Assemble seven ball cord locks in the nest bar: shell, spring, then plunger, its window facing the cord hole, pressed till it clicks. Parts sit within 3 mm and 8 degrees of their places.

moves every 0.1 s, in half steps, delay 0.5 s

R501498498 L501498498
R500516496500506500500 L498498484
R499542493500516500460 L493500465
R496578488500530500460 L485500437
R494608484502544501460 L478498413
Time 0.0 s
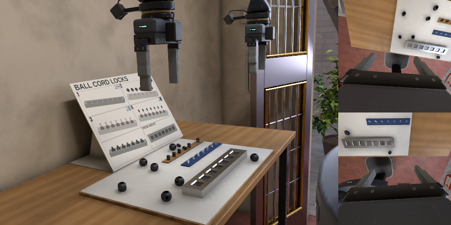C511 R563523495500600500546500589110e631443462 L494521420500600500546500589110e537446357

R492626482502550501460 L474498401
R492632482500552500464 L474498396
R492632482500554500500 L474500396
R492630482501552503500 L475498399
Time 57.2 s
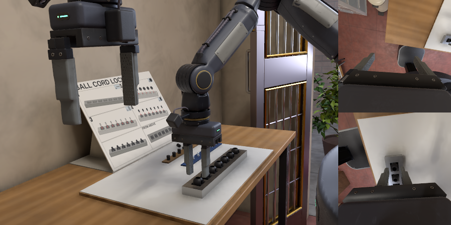C511 R513580442500600500415500553031e563468470 L477521356500600500546500589110e548444328

hold
hold
hold
hold
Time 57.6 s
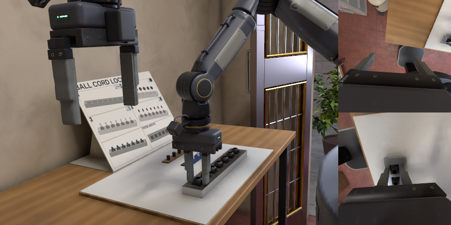C511 R513583442500600500415500553031e561470469 L477521356500600500546500589110e548444328

R503498499501500503494
hold
R502498501500500500500
hold
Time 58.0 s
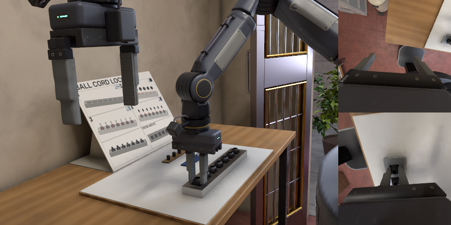C511 R513584442500600500415500553020e561470470 L477521356500600500546500589110e548444328

R502500501
hold
hold
R503486499
R503476499501500503500e513490505
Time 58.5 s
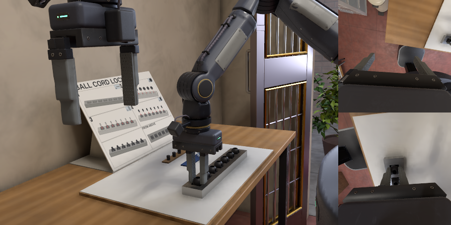C511 R513583442500600500415500553020e561470469 L477521356500600500546500589110e548444328

R503480499507500514500
R501490503517500527500
R502494501522500535500
R503494499521500533500
R503496499513500521500
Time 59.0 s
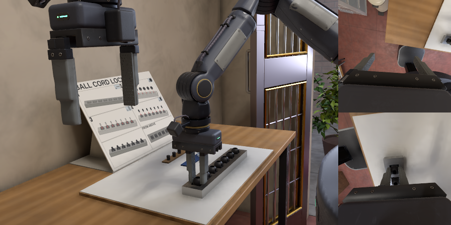C511 R513582442500600500415499553020e563469470 L477521356500600500546500589110e548444328

R502498501504500506500
R501502503492500488500
R502502501483500473500
R502502501479500467500
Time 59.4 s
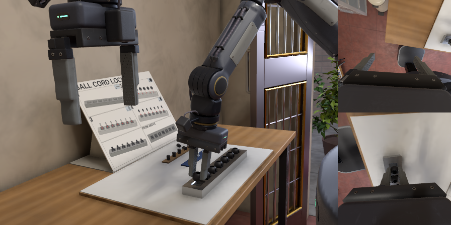C511 R513580442481598512417478551020e566460458 L477521356500600500546500589110e548444328

R503502499479500467500
R503510499485500479500
R503518499
R504516500
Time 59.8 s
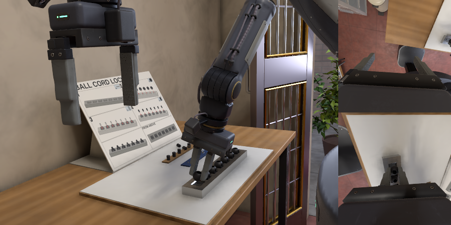C511 R513580442481597512417478551020e565462462 L477521356500600500546500589110e548444328

R502508501502500501511
hold
hold
hold
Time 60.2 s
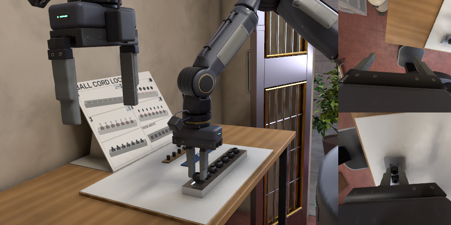C511 R513582442500600500415500553020e562470470 L477521356500600500546500589110e548444328

hold
hold
R503470499
R503446503500502500500
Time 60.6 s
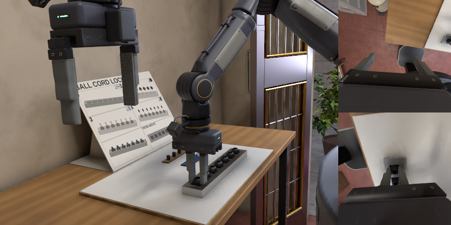C511 R513584442500600500415500553031e561470470 L477521356500600500546500589110e548444328

R504452517500514500500
R504482536498530499488
R503494560498550499500
R503494577500564500500
R503492586500572500500
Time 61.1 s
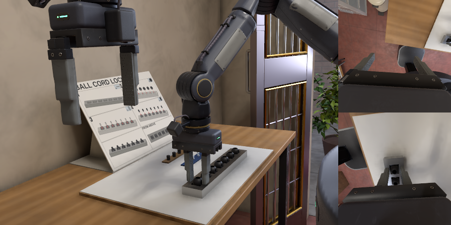C511 R512580442500600500415499553031e564467470 L477521356500600500546500589110e548444328

R503494586500572500500
R504496588502574501500
R504498588502574501500
R505500587500572500500
